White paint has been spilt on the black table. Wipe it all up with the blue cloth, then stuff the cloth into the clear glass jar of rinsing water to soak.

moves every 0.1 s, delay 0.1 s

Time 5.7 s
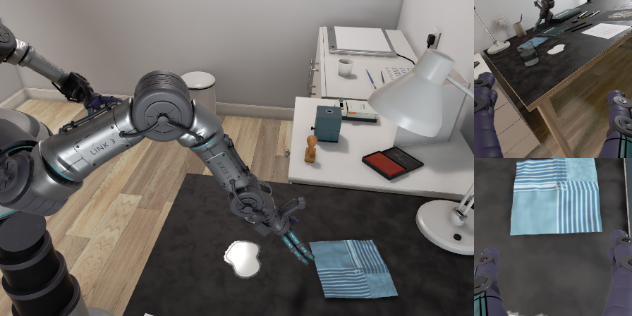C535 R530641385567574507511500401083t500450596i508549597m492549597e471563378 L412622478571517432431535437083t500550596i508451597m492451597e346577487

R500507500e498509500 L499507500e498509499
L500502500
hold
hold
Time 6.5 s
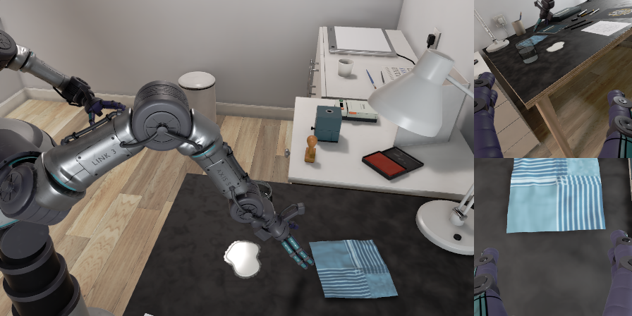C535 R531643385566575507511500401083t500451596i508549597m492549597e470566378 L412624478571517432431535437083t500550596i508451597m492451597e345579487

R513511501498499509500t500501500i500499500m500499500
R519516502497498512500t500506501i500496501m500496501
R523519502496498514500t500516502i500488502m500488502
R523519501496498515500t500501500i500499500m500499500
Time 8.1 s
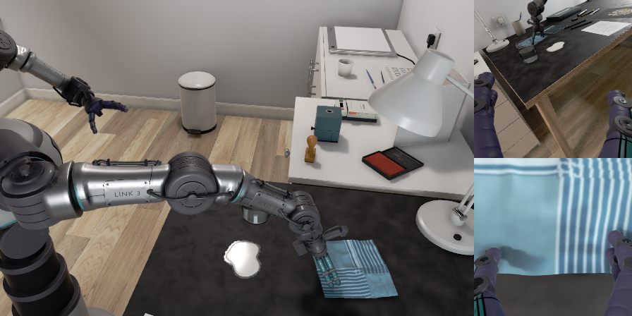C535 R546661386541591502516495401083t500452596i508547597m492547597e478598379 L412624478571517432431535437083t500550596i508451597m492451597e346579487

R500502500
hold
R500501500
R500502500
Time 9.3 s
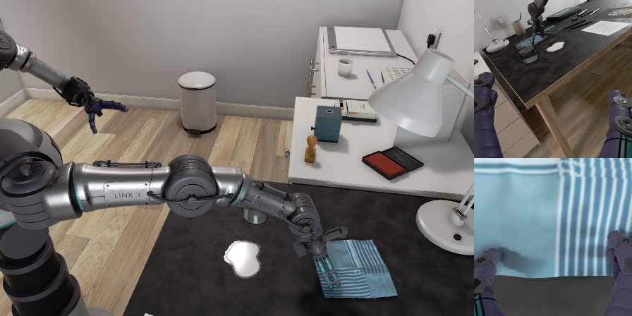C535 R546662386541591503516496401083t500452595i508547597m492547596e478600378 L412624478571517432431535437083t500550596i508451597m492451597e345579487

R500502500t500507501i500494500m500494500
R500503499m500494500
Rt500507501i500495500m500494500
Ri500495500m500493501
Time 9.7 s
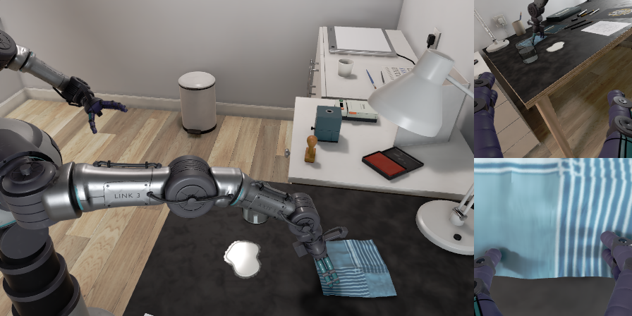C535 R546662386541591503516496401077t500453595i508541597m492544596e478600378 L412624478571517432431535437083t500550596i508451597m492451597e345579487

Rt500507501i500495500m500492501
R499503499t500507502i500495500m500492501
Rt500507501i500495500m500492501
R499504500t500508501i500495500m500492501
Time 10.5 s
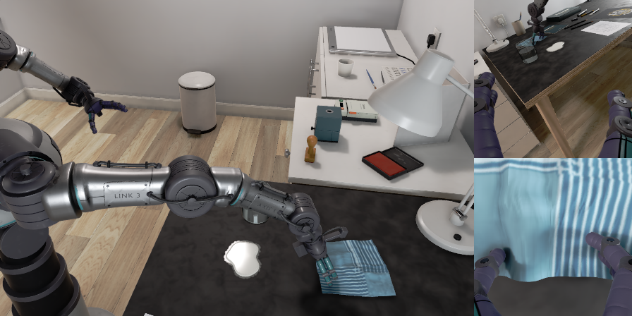C535 R546662386541591503516496401066t500457594i508529597m492540595e478600378 L412624478571517432431535437083t500550596i508451597m492451597e346579487

Rt500508501i500495500m500492501
R499504499i500495500m500491501
Rt500508501i500495500
Ri500495500
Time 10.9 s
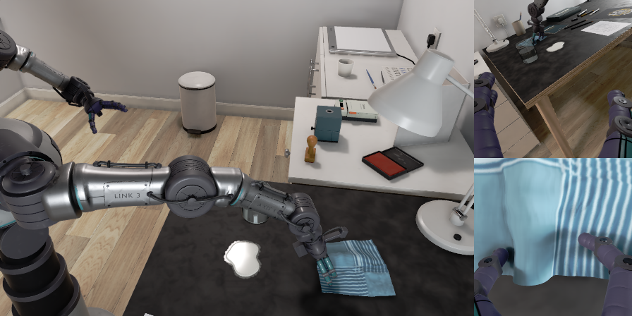C535 R546662386541591503516496401060t500459594i508523597m492539595e478600378 L412624478571517432431535437083t500550596i508451597m492451597e346579487

Rt500509501i500495500
Ri500495500
R500503499t500509501i500495500
Rt500509501i500495500
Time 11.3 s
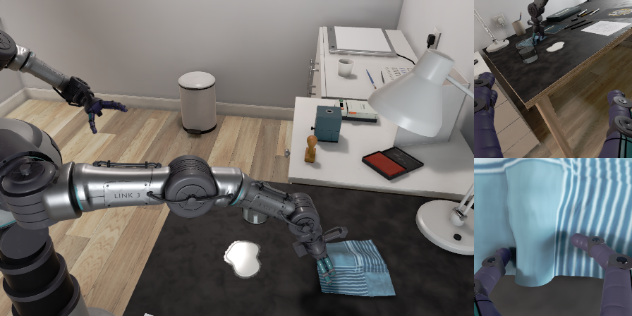C535 R546662386541591503516496401054t500462595i508518597m492538595e478600378 L412624478571517432431535437083t500550596i508451597m492451597e346579487

Rt500508501i500495500m500492501
R499504499t500508501i500495500m500492501
Rt500508501i500495500
Rt500508501i500495500
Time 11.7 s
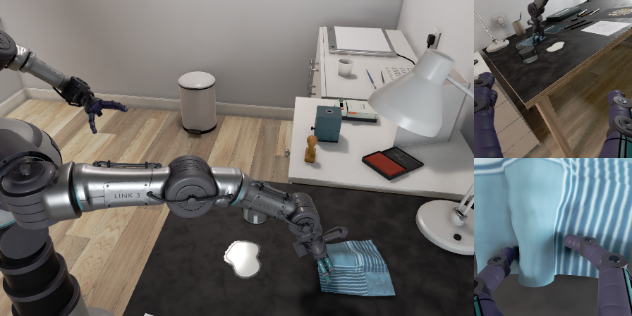C535 R546662386541591503516496401048t500465595i508512597m492537596e478600378 L412624478571517432431535437083t500550596i508451597m492451597e346579487

Ri500495500
R500504499i500495500
R500503499t500508500i500495500
Ri500495500m500498501
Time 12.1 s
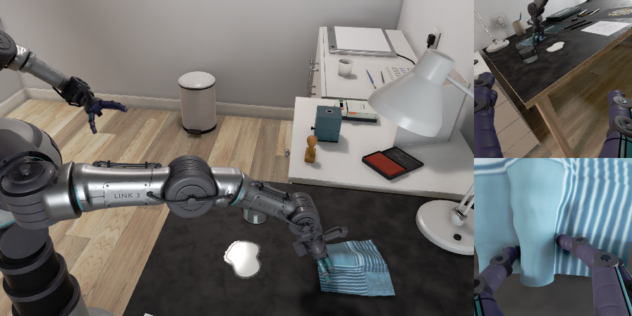C535 R546662386541591503516496401042t500467596i508507597m492536596e478600378 L412624478571517432431535437083t500550596i508451597m492451597e346579487

R499504499t500507500i500495500m500498501
Rt500506500i500495500
Ri500495500
Rt500506501i500495500m500498501
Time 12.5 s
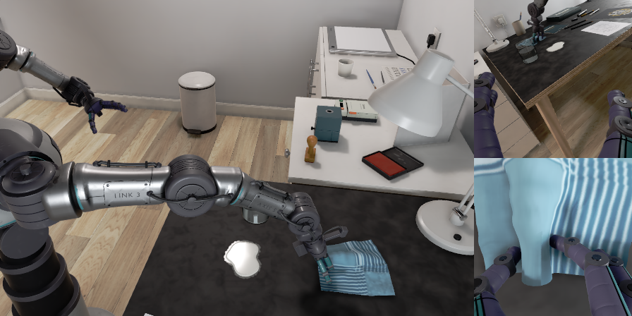C535 R546662386541591503516496401037t500470596i508501597m492536596e478600379 L412624478571517432431535437083t500550596i508451597m492451597e346579487

R500503499
hold
Rt500505500m500499500
R499504498
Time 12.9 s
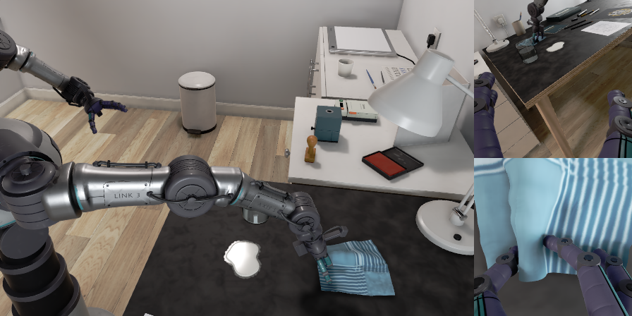C535 R546661387541591503516496401035t500471596i508498597m492536596e478600379 L412624478571517432431535437083t500550596i508451597m492451597e346579487

hold
Rt500505500
hold
hold
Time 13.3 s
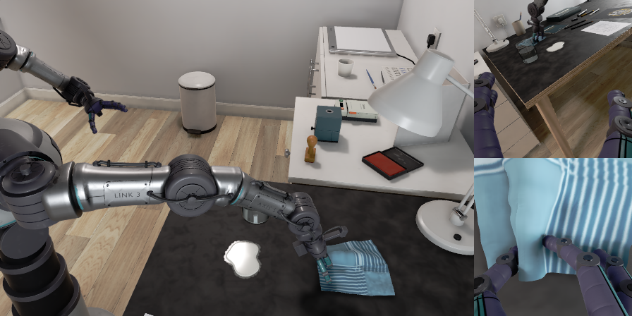C535 R546662387541591503516496401034t500471596i508498597m492536596e478600379 L412624478571517432431535437083t500550596i508451597m492451597e346579487

hold
R500503498
hold
Rt500501500i500499500m500498501
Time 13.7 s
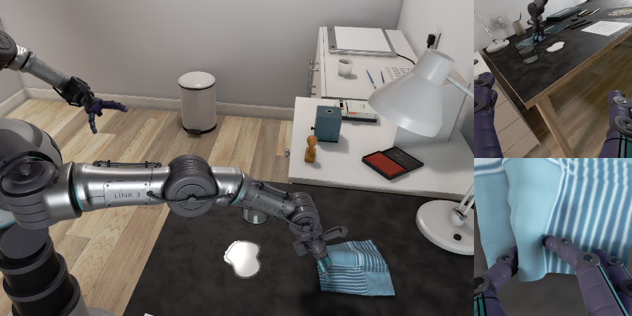C535 R546662386541591503516496401034t500471596i508498597m492536596e478600378 L412624478571517432431535437083t500550596i508451597m492451597e346579487

R499504499t500516497i500489493m500486500
Rt500530489i500480485m500475497
Rt500537481i500477479m500465493
R500503500t500529482i500483485m500464491
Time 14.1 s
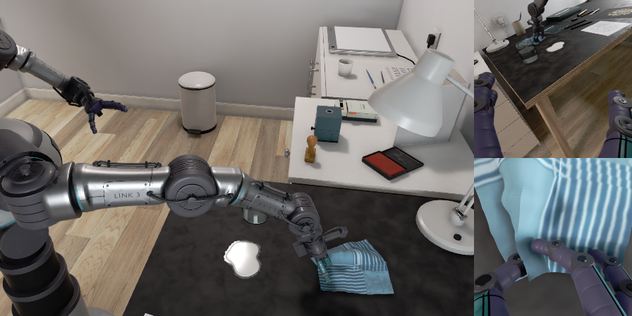C535 R546662386541591502516495401009t500487593i508490592m492525595e478600379 L412624478571517432431535437083t500550596i508451597m492451597e346579487

Rt500526483
Rt500526482i500483485m500487495
Rt500523485i500484487m500498501
Rt500526482i500482485m500498502
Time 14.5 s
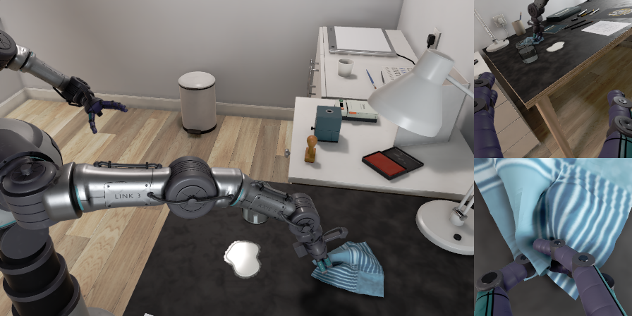C535 R546662386541591502516495401000t500490593i508492593m492500588e478601379 L412624478571517432431535436083t500550596i508451597m492451597e345579487

Ri500482484m500499501
Rt500526481m500497499
Rm500497498
hold
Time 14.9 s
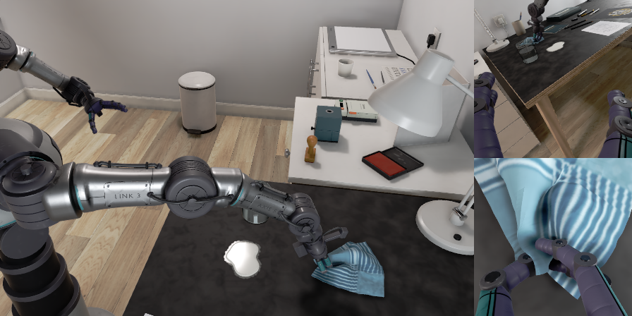C535 R546662386541591503516496401000t500491593i508493593m492499590e478601379 L412624478571517432431535436083t500550596i508451597m492451597e345579487

hold
hold
hold
hold
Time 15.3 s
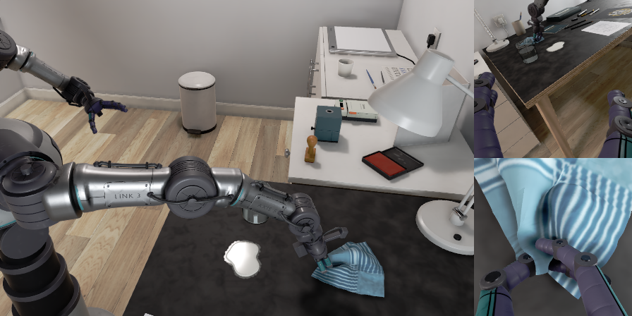C535 R546662386541591503516496401000t500491593i508493593m492499590e478601379 L412624478571517432431535436083t500550596i508451597m492451597e345579487

hold
hold
hold
hold
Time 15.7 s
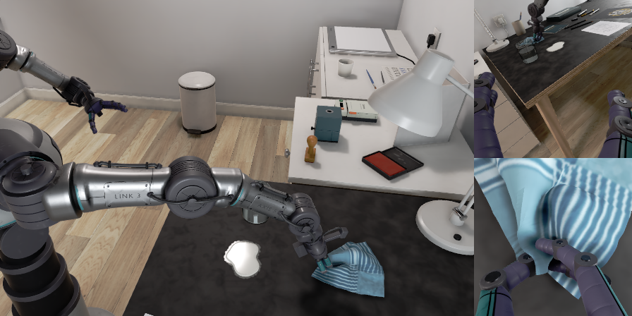C535 R546662386541591503516496401000t500491593i508493593m492499590e478601378 L412624478571517432431535436083t500550596i508451597m492451597e345579487

hold
hold
hold
hold
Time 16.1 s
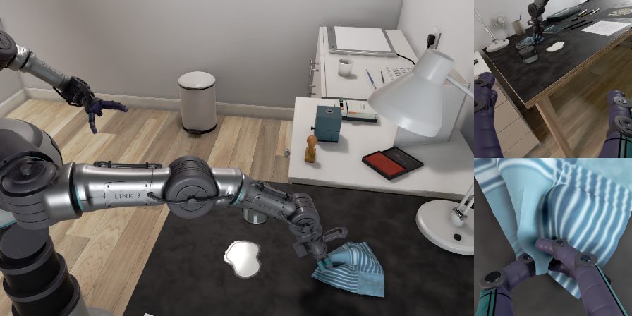C535 R546662386541591503516496401000t500491593i508493593m492499590e478601378 L412624478571517432431535436083t500550596i508451597m492451597e345579487

hold
hold
hold
hold
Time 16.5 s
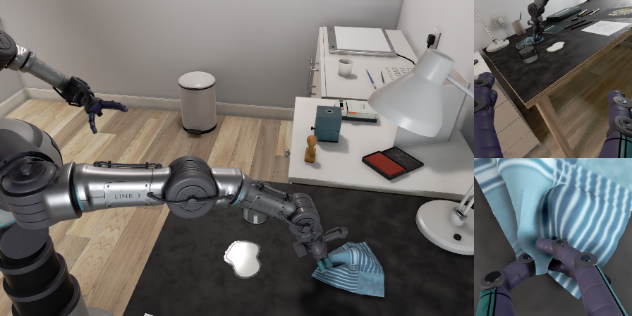C535 R546662386541591503516496401000t500491593i508493593m492499590e478601378 L412624478571517432431535436083t500550596i508451597m492451597e345579487

R499500499
R499498499
R500497500
R500496500t500523483i500482486m500499500
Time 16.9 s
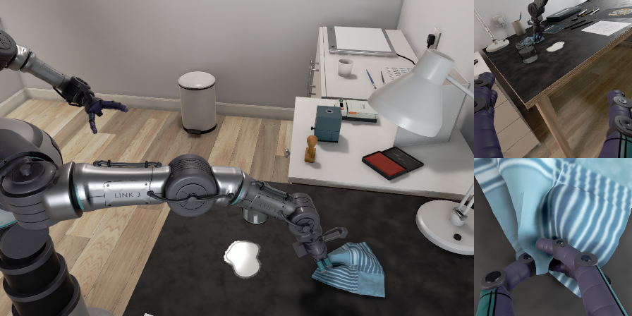C535 R546661386541591502516496401000t500491593i508493593m492499590e478599379 L412624478571517432431535437083t500550596i508451597m492451597e346579487

R500495500t500518489i500486491m500505503
R499492500t500511494i500491495m500510504
R496488501501500498500t500510495i500492496m500510504
R492483502502500497500m500506502
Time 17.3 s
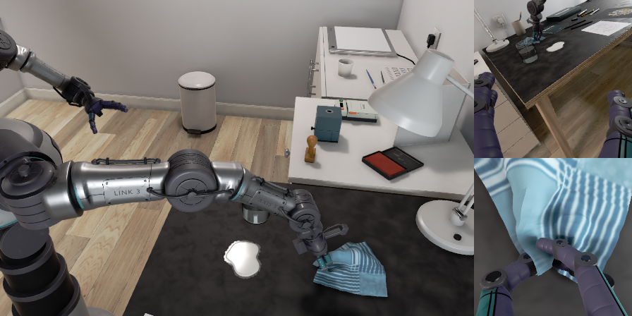C535 R545658386542591503516496401000t500491594i508493594m492506593e478594379 L412624478571517432431535437083t500550596i508451597m492451597e345579487

R488478503502499495500
R485474504503499494500
R482473505503499494500
R479474505503499495500
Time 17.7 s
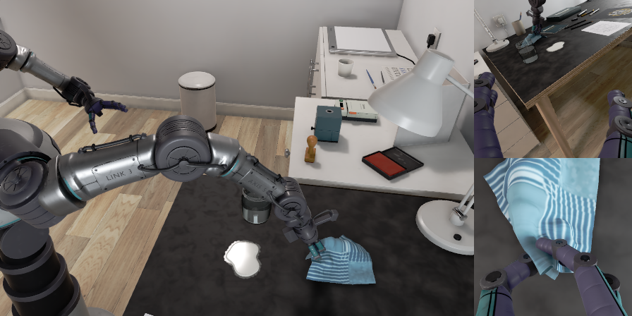C535 R539648388549587507517499401000t500491594i508493594m492509594e475577379 L412624478571517432431535437083t500550596i508451597m492451597e346579487

R476477506502498495500
R472479507502497495500
R469481508502496495500
R467482509501496495500
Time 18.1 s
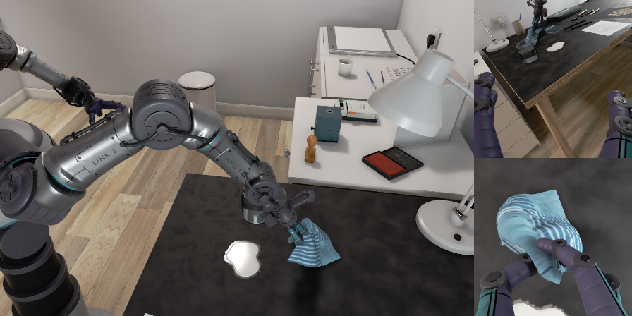C535 R528639391555583512521501402000t500491594i508493594m492509594e468562378 L412624478571517432431535437083t500550596i508451597m492451597e346579487

R467484508501496496500i500492495
R469487508501496497500
R477491506500496498500
R486494504500498498500
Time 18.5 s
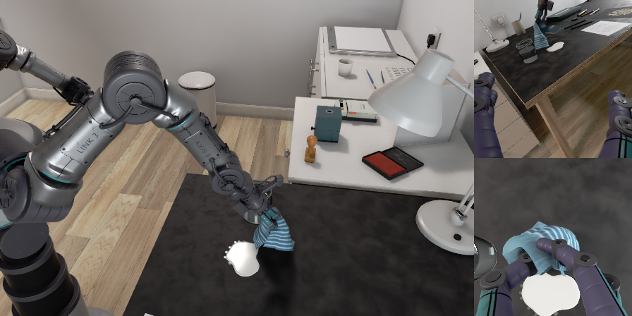C535 R516633394558580516527500404000t500491594i508493594m492509594e460553378 L412624478571517432431535437083t500550596i508451597m492451597e346579487

R494497502
hold
hold
hold
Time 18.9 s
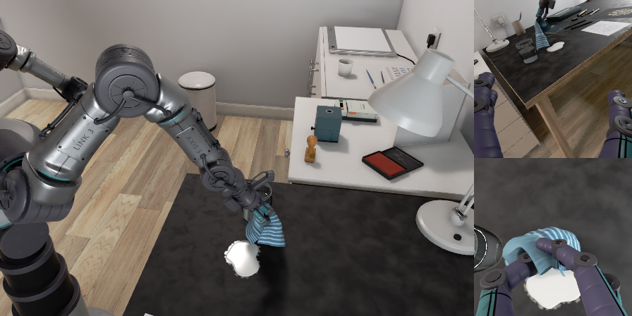C535 R514632395559579516527500404000t500491594i508493594m492509594e459552379 L412624478571517432431535437083t500550596i508451597m492451597e346579487

hold
hold
hold
hold
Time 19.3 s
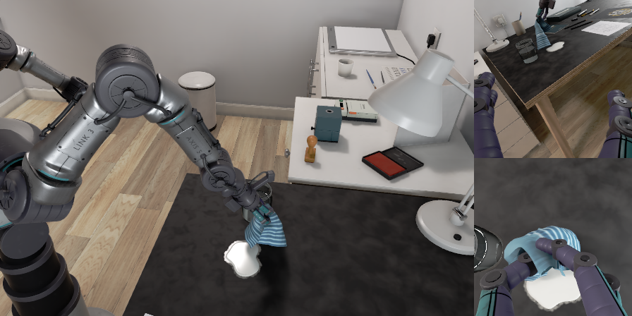C535 R514632395559579516527500404000t500491594i508493594m492509594e459552379 L412624478571517432431535437083t500550596i508451597m492451597e345579487

hold
hold
hold
hold
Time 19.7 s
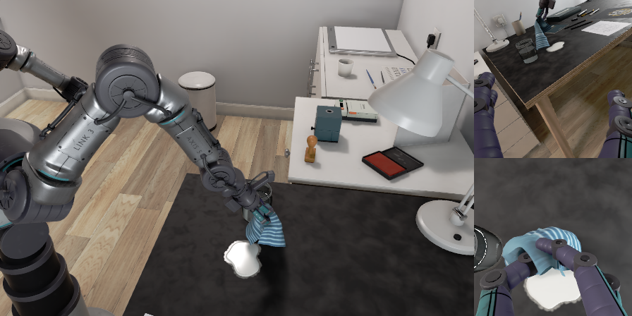C535 R514632395559579516527500404000t500491594i508493594m492509594e459552379 L412624478571517432431535437083t500550596i508451597m492451597e345579487

hold
hold
hold
hold
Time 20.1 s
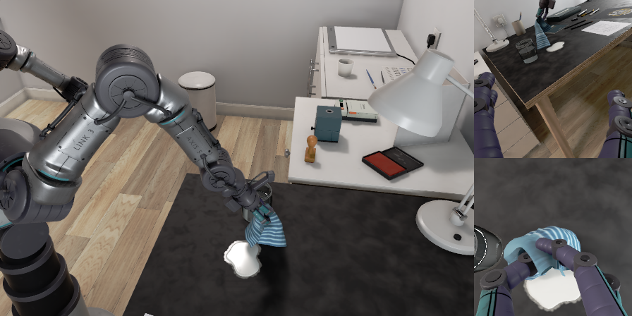C535 R514632395559579516527500404000t500491594i508493594m492509594e459552379 L412624478571517432431535437083t500550596i508451597m492451597e346579487

hold
hold
hold
hold
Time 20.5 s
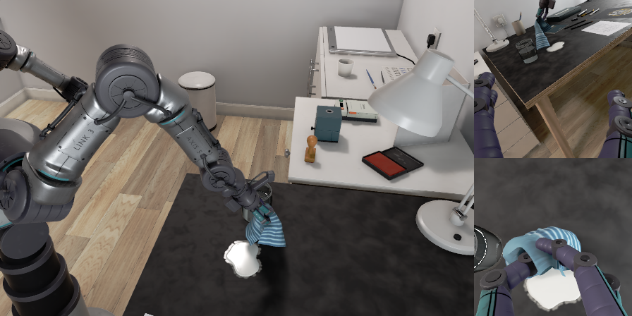C535 R514632395559579516527500404000t500491594i508493594m492509594e459552379 L412624478571517432431535437083t500550596i508451597m492451597e346579487

hold
hold
hold
hold
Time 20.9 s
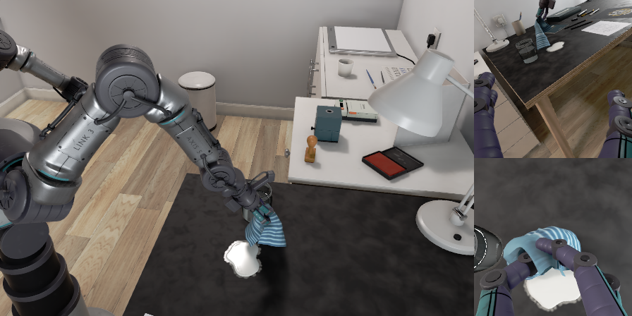C535 R514632395559579516527500404000t500491594i508493594m492509594e459552379 L412624478571517432431535437083t500550596i508451597m492451597e346579487

hold
hold
hold
hold
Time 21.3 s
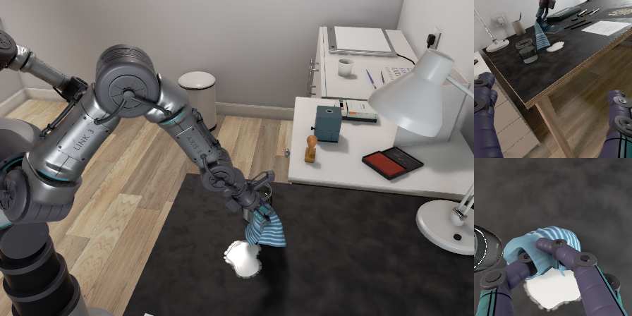C535 R514632395559579516527500404000t500491594i508493594m492509594e459552379 L412624478571517432431535437083t500550596i508451597m492451597e346579487

hold
hold
hold
hold
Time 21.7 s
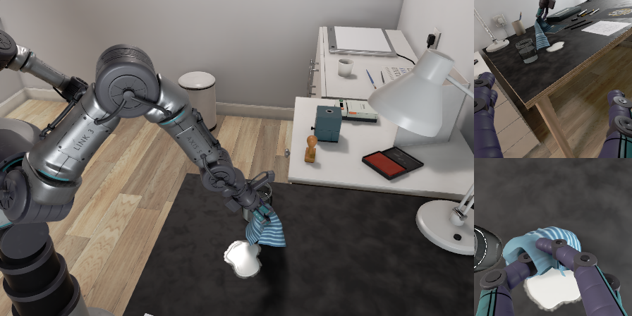C535 R514632395559579516527500404000t500491594i508493594m492509594e459552379 L412624478571517432431535437083t500550596i508451597m492451597e346579487

hold
hold
hold
hold
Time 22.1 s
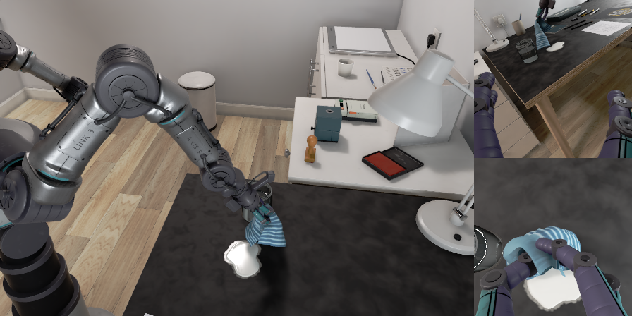C535 R514632395559579516527500404000t500491594i508493594m492509594e459552379 L412624478571517432431535437083t500550596i508451597m492451597e346579487

hold
hold
hold
hold
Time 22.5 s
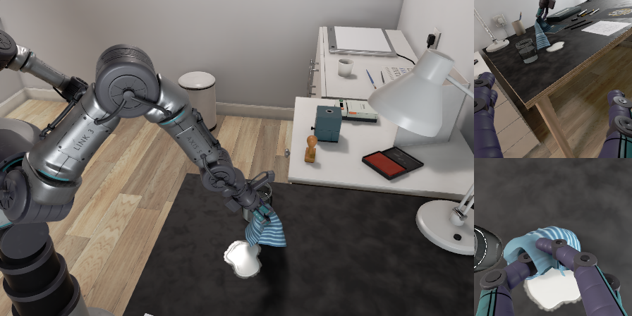C535 R514632395559579516527500404000t500491594i508493594m492509594e459552379 L412624478571517432431535437083t500550596i508451597m492451597e346579487

R495501498500499502500
R490503495499498504500
R485506493498497506500
R483509492498497507500
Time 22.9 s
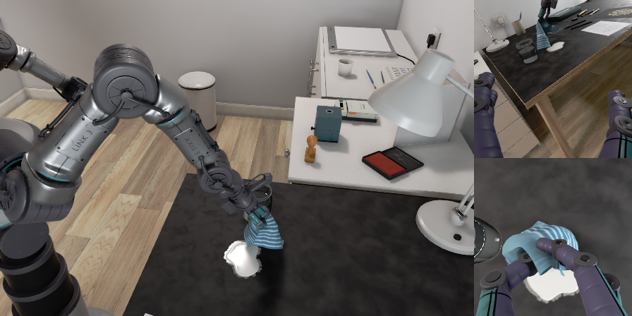C535 R511634393554582517529500404000t500491594i508493594m492509594e459551377 L412624478571517432431535437083t500550596i508451597m492451597e346579487

R484510493498498505500
R487510495
R489510497
R490511498
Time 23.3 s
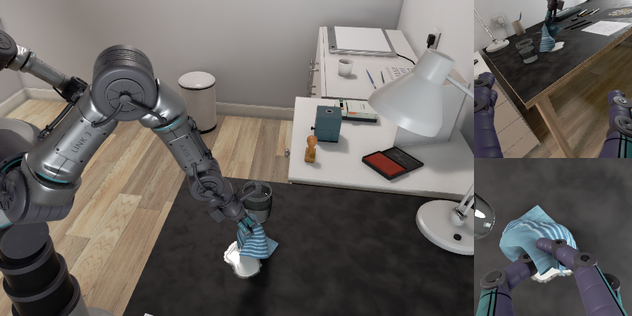C535 R504639391550585516531500405000t500491594i508493594m492509594e459552376 L412624478571517432431535437083t500550596i508451597m492451597e346579487

R491512498
R491512498
R491512498
R490511498
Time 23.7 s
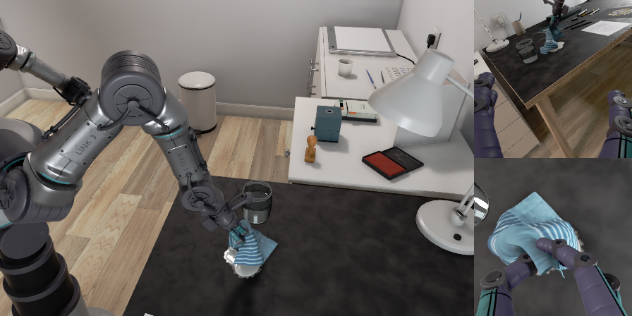C535 R501643390550585516531500405000t500491594i508493594m492509594e462554376 L412624478571517432431535437083t500550596i508451597m492451597e346579487

R490511498
R490511498
R491511498e505507505
R490511499
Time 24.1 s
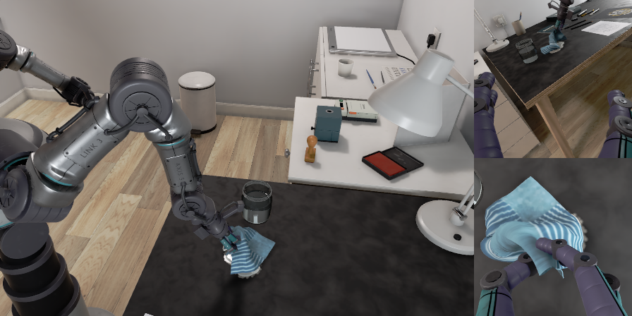C535 R497648389550585516531500405000t500491594i508493594m492509594e464557377 L412624478571517432431535437083t500550596i508451597m492451597e345580487

R490511499
R490511498
R490511498
R489511499
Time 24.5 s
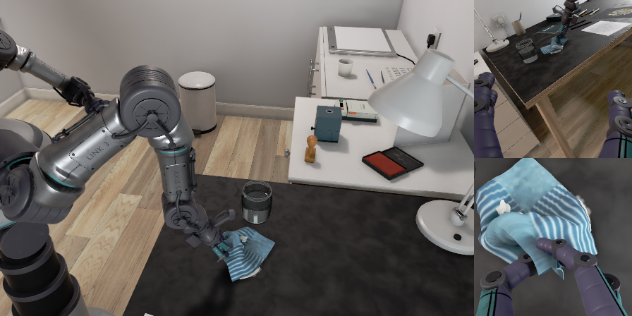C535 R492653389550585516531500405000t500491594i508493594m492509594e467561379 L412624478571517432431535437083t500550596i508451597m492451597e345580487

R489511499
R490510498
R489510499
R489510499
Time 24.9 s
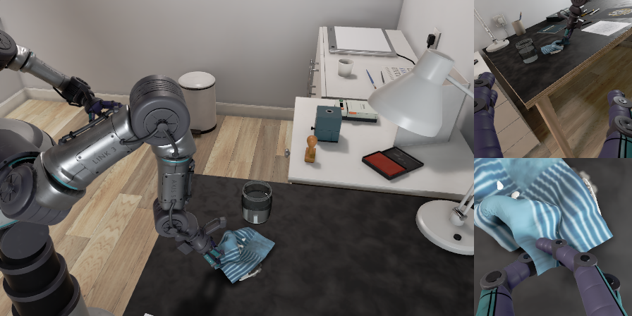C535 R488658389550585516531500405000t500491594i508493594m492509594e469566380 L412624478571517432431535437083t500550596i508451597m492451597e345580487

R490509499
R492507499
hold
hold
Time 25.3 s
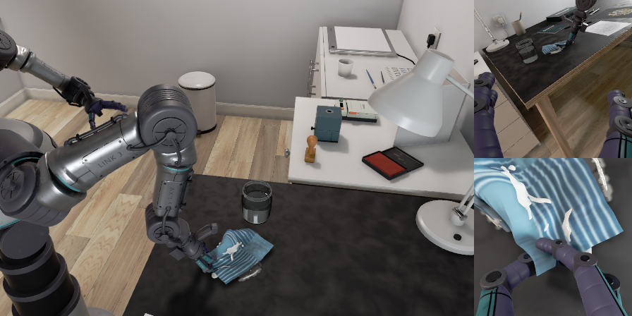C535 R485661388550585516531500405000t500491594i508493594m492509594e471569381 L412624478571517432431535437083t500550596i508451597m492451597e345580487

hold
hold
R499500500
hold
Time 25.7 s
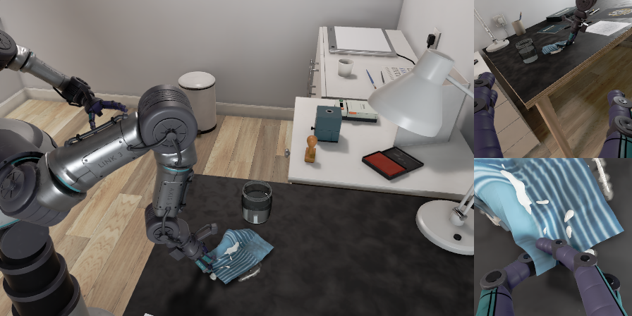C535 R485661388550585516531500405000t500491594i508493594m492509594e471569381 L412624478571517432431535437083t500550596i508451597m492451597e345580487

hold
hold
hold
R500499500500500501500
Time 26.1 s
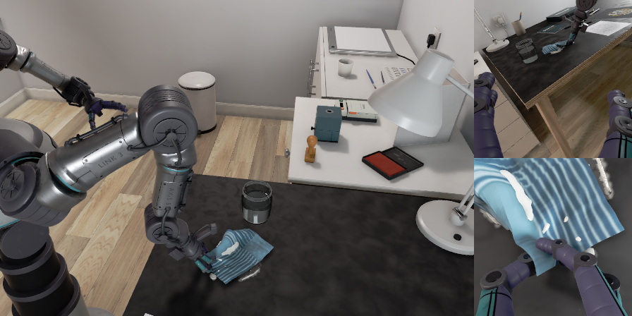C535 R484661388550585516531500405000t500491594i508493594m492509594e471569381 L412624478571517432431535437083t500550596i508451597m492451597e345580487

R497496498499500505500
R494492496497500509500
R492488495496500513500
R490486493495501516500
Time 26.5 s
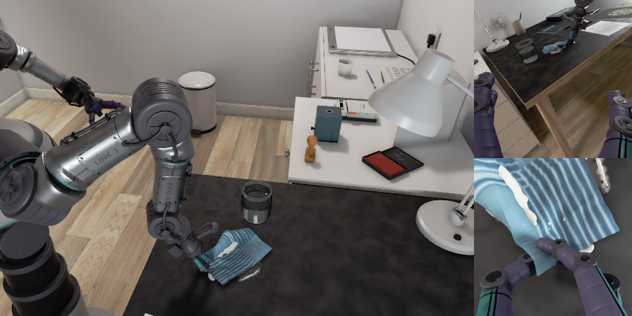C535 R482658387540591513531500405000t500491594i508493594m492509594e468563380 L412624478571517432431535437083t500550596i508451597m492451597e345580487

R491487490495501516500
R495489487496500513500
R500493483
R505497480500500501500
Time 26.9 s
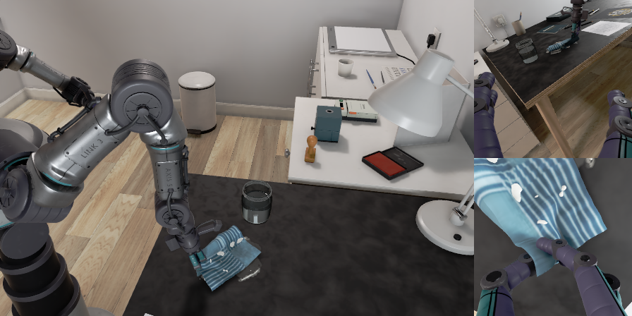C535 R480653381523597508530501405000t500491594i508493594m492509594e464556375 L412624478571517432431535437083t500550596i508451597m492451597e345580487

R510500480501500497500
R514501482501500494500
R517501486502500490500
R519500489504500488500
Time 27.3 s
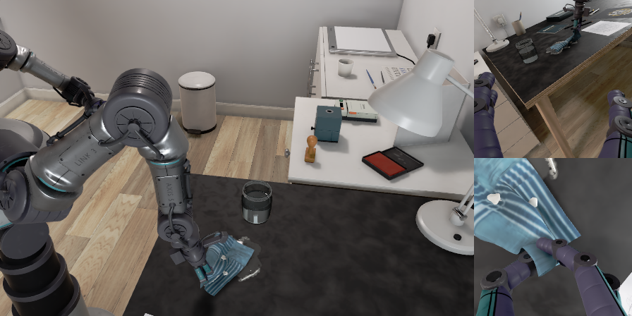C535 R485654374531595510530500405000t500491594i508493594m492509594e466558366 L412624478571517432431535437083t500550596i508451597m492451597e345580487

R521500491504500487500
R521500493504500488500
R522500496503500490500
R523500499502500492500
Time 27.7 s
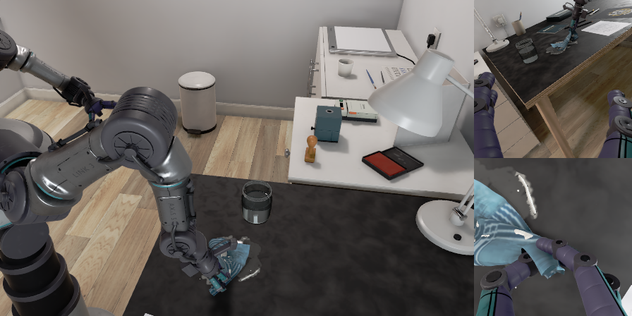C535 R495653371547587515530500405000t500491594i508493594m492509594e467561358 L412624478571517432431535437083t500550596i508451597m492451597e345580487

R523499502501500495500
R522499505501500498500
R521499508
R521499509
